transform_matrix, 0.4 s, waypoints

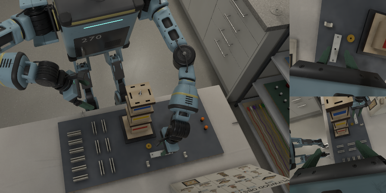R 394 -149 346, 8 56 -82, 99 -12 1, 110. L 621 113 68, -5 -24 -97, -99 13 2, 44. Base. Camera 984 -207 1250, -47 25 -84, 38 92 7
right matrix: 0.092 0.993 0.078 0.394 0.818 -0.120 0.563 -0.149 0.568 0.012 -0.823 0.346; gripper: 0.110
left matrix: -0.126 -0.991 -0.047 0.621 -0.962 0.134 -0.238 0.113 0.242 0.015 -0.970 0.068; gripper: 0.044
base: 0.000 0.000 0.000

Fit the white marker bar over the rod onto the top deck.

right matrix: 0.092 0.993 0.078 0.394 0.818 -0.120 0.563 -0.149 0.568 0.012 -0.823 0.345
left matrix: -0.131 -0.991 -0.027 0.626 -0.957 0.134 -0.256 0.112 0.257 -0.008 -0.966 0.030
